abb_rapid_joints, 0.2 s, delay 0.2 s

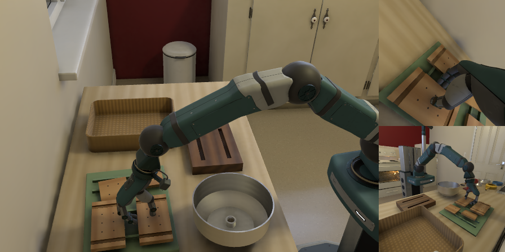R joints 4 47 70 44 0, 709 -36 46, -31 2 -95, 95 -7 -31, 35, tips 15 22 125, 21 72 126, 4 72 126. Torso joints 480. Base. Camera 774 697 853, -20 -79 -58, -97 24 1
MoveAbsJ [4.5,47.0,70.1,44.2,-0.4], vmax, fine, tool0;
g_MoveTo 35.0;
Set_thumb [14.6,21.7,124.7];
Set_index [21.5,71.7,125.8];
Set_middle [3.6,71.6,125.8];
Set_torso [479.7];
Set_base [0.0,0.0,0.0];

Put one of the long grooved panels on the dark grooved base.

MoveAbsJ [4.5,45.9,70.9,50.9,-0.3], vmax, fine, tool0;
g_MoveTo 34.8;
Set_thumb [14.7,21.8,124.7];
Set_index [21.3,72.1,125.8];
Set_middle [3.6,71.4,125.7];
